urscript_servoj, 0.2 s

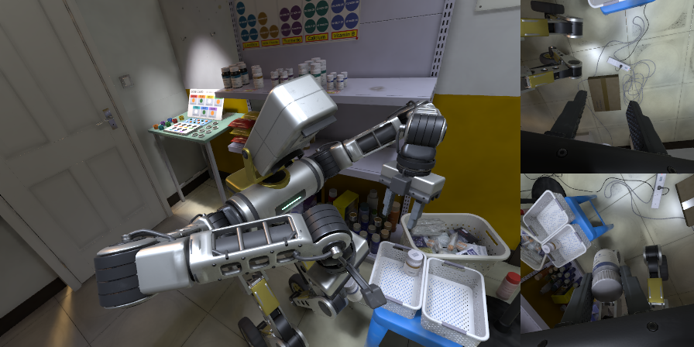R joints 140 39 -114 111 136 -72 61, 361 -84 971, 1 31 -95, 0 -95 -31, 32. L joints 126 43 -90 107 -53 96 153, 352 123 1006, 0 -17 -99, 99 -10 2, 50. Torso joints 237. Base. Camera 532 -350 1448, -72 45 -53, 60 78 -15
servoj([2.4360, 0.6841, -1.9840, 1.9349, 2.3752, -1.2513, 1.0714]) # right
rq_move(181) # right
servoj([2.2077, 0.7462, -1.5767, 1.8717, -0.9229, 1.6682, 2.6789]) # left
rq_move(139) # left
set_torso([0.237])
set_base([0.000, 0.000, 0.0000])

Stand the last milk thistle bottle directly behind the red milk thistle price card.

servoj([2.5523, 0.6343, -1.9835, 1.8596, 2.4030, -1.5001, 1.0684]) # right
rq_move(204) # right
servoj([2.3436, 0.6667, -1.6549, 1.8135, -0.8726, 1.7901, 2.6715]) # left
